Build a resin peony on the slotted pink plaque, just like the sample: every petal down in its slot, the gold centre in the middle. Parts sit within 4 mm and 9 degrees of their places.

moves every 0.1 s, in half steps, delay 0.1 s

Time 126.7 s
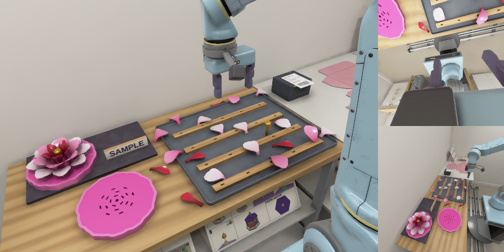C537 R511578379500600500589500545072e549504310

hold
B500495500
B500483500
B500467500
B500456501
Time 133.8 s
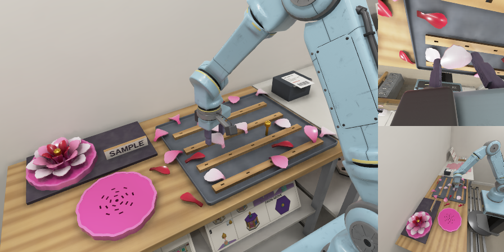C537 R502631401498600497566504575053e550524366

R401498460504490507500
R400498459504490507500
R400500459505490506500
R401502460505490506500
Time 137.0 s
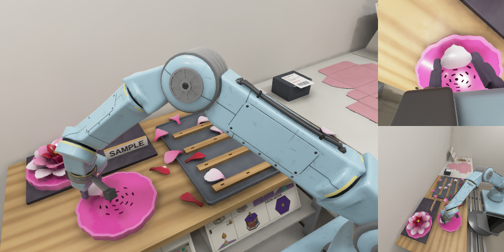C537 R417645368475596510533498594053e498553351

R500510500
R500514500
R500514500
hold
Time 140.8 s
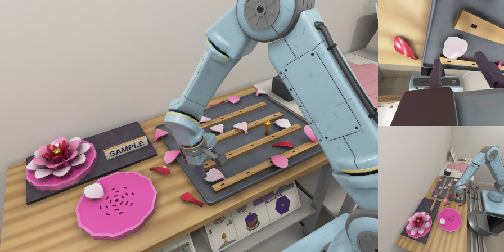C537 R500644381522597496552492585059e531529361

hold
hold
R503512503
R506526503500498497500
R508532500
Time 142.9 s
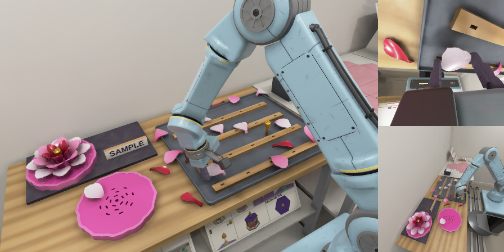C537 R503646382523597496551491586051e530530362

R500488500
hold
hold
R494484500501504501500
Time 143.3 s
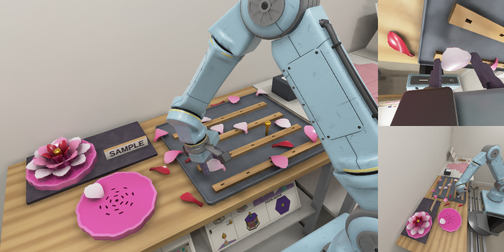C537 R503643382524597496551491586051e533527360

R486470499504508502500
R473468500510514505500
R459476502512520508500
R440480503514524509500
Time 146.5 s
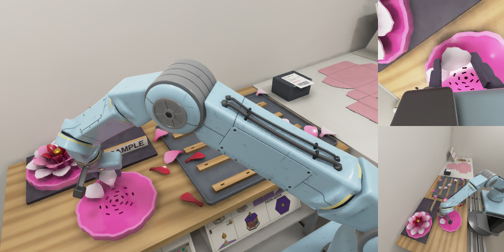C537 R422644385491595529599505513051e492556342

R501510499
R501512499
R501518499
R500518500e498508507
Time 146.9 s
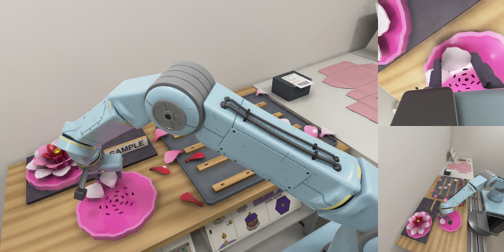C537 R422646385491595529599505513051e492557342

R500508500e501504507
hold
hold
hold
R500500500500500500514
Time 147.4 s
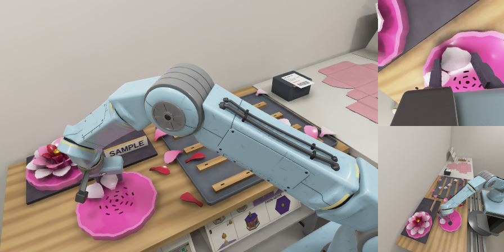C537 R422648385491595529599505513051e492558343

R500500500500500500506
hold
hold
R500498500
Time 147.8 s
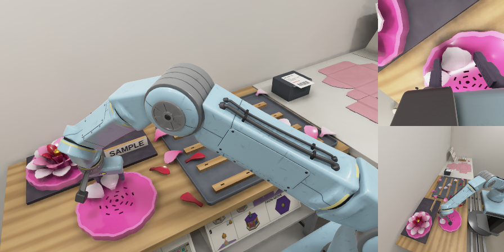C537 R422648385491595529599505513057e492558343

R499494499
R497486497
R499476496
R511466501499498499500
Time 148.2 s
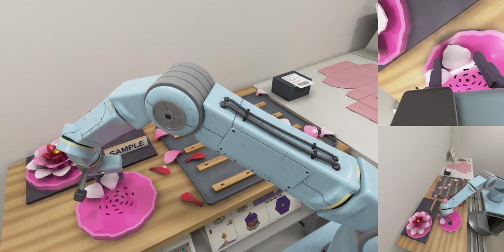C537 R422645384491595529599505513057e492557342

R532456511494494497500
R554456527492492494503
R572468540489492491500
R584480551489492491500
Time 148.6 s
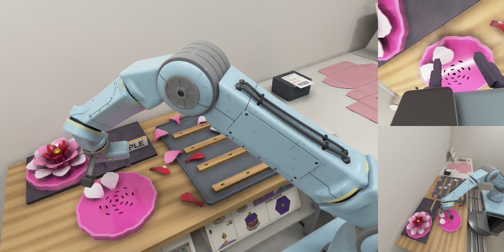C537 R433636389494597523598502518060e501547347

R588488555489490494500
R591490555490492495500
R592492557492494494500
R591494558493494495500
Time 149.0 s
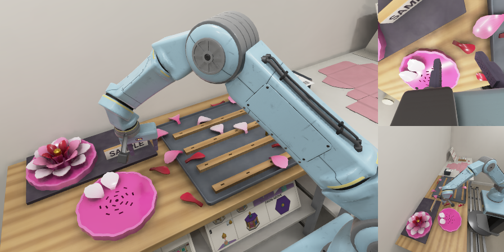C537 R450634400497599516597500523060e510541355

R591496558493494495500
R592498560493494495500
R592498560493494495500
R592500560493494495500
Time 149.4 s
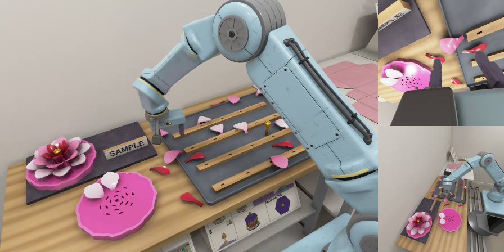C537 R470633412499599511596498528060e522537363

R594500558493494495500
R591500558493494495500e557498542
R591502558492494497500
R592504560492494497500
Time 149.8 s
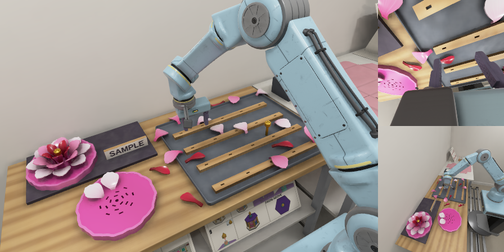C537 R491633425502600506594496533060e534536372

R592506557493494495500
R592508557493492495500
R591510555490492495500
R584514551489492497500
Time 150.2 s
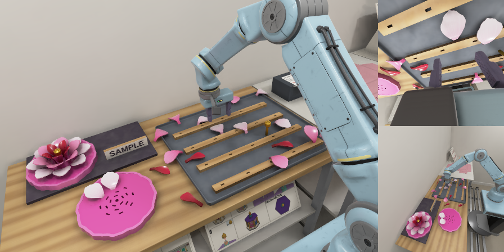C537 R511635437504600500592496538060e545538381

R573518544489490497500
R558524534490492495500
R540528520494496497500
R524524511497498497500
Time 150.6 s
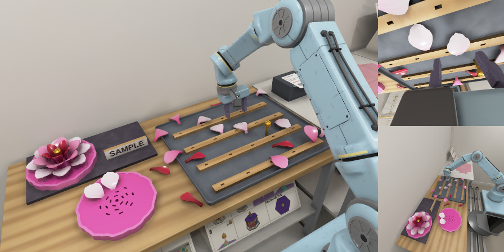C537 R526640446507599492590497544060e553545390

R511518503
R501510501500500500500
hold
hold
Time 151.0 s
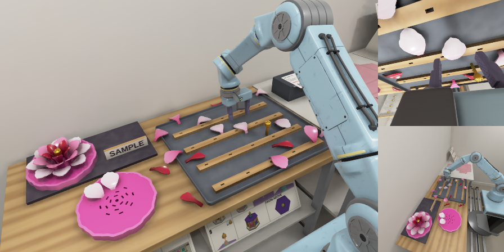C537 R528642447508599491589497545060e554546391

hold
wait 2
R500516500
R499532499500502497500
R499536499
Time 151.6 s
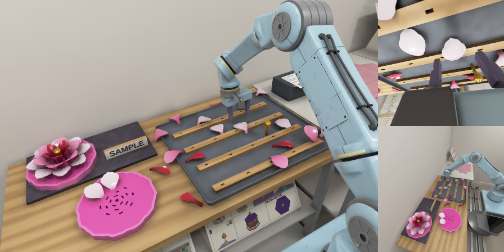C537 R528644447508599491589497545060e554547391

R501532499
R504524499
R504518499
R501510499
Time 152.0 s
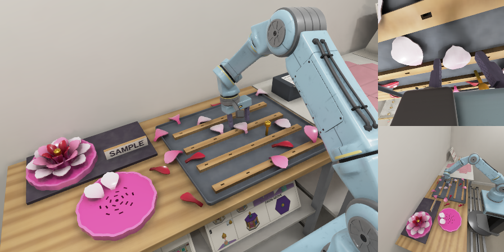C537 R528651447509599491590496544060e552550393

hold
hold
R500500500500500500484
hold
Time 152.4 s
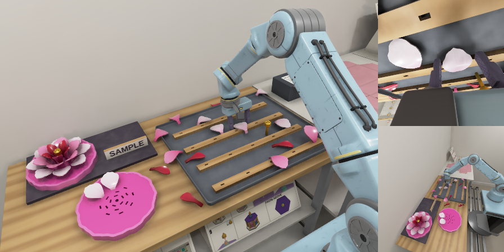C537 R528652446509599491590496544060e552551394

hold
hold
hold
hold
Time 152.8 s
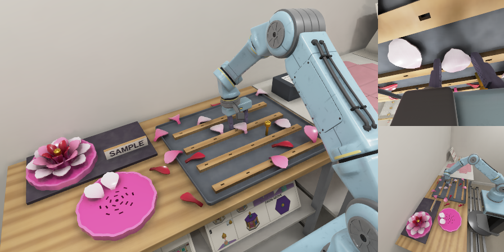C537 R528652446509599491590496544052e552551394

R500498500
R500488500
R500472500
R500454500
R500446500
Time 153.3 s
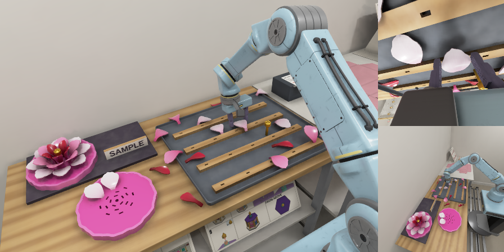C537 R528648446509599491590496544052e552549393

R500462500
hold
hold
R500500500
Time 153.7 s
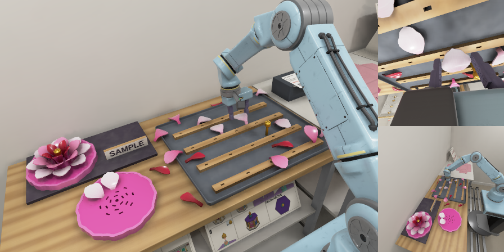C537 R528642446509599491590496544052e553545390

R500496500
R494486497501502499500
R488474492504506499500
R474470483509514498500
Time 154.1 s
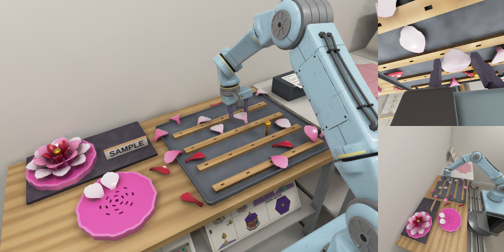C537 R528639446510599492590495543052e553545390

R459474475511520498500
R438478462516524496500
R423484451516526496500
R415488445516524496500
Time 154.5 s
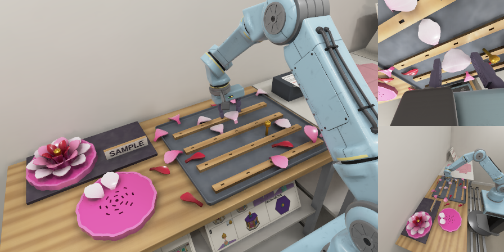C537 R517634439511599500596489527052e547539382

R413490446514520498500e448486455
R411492443513520499500
R411496443511518501500
R411498443511518501500
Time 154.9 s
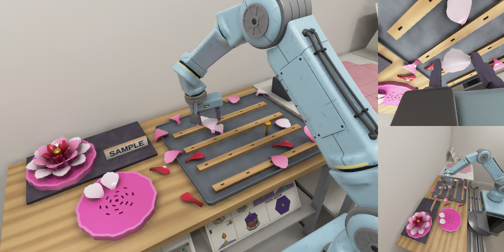C537 R495632426513599510599486508052e531535369

R412500445511518501500
R411500443511516501500
R409502442511516501500
R411502443513518502500
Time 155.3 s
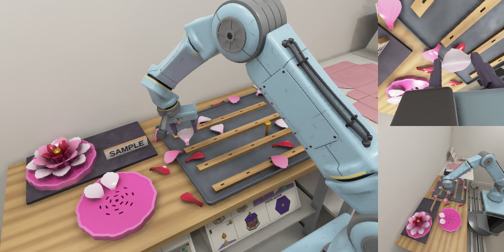C537 R478632415514598516599486496052e522536362

R411506443513518502500
R413506444513518502500
R412508442514518503500
R412512445515520505500
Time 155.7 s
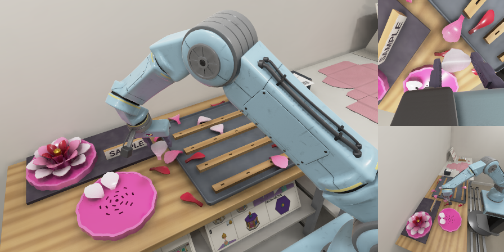C537 R459633403516596523597489480052e509541352

R420516451517522504500
R434518460517522504500
R449520468515520505500
R466524477510514505500
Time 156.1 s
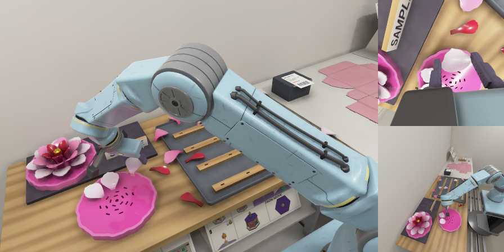C537 R441637392518593533592496462052e494552339

R477526486506508503500
R489522494
R496514498
R500506500
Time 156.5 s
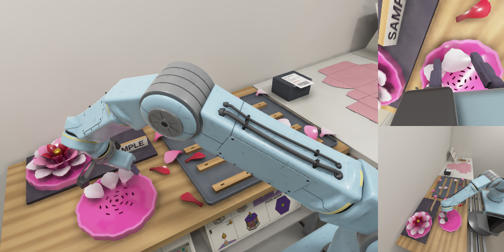C537 R438642390518592535591498458052e491556337

hold
hold
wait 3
R500504500
R500508500499502499500
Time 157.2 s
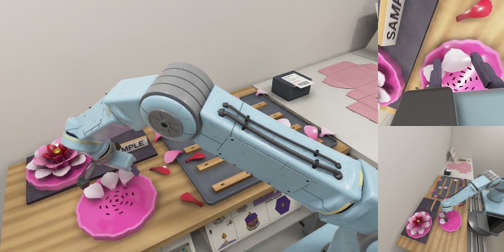C537 R438642390517592535591498459052e491556337

R500512500
R500512500
R500512500
R500512500
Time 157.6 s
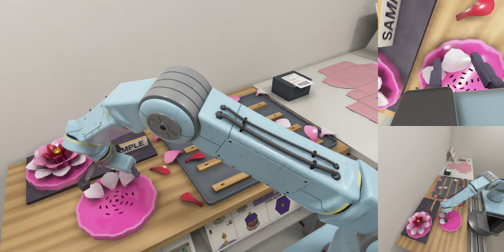C537 R438644390518592534591497458052e490557338

R500514500
R500512500
R500508500
hold
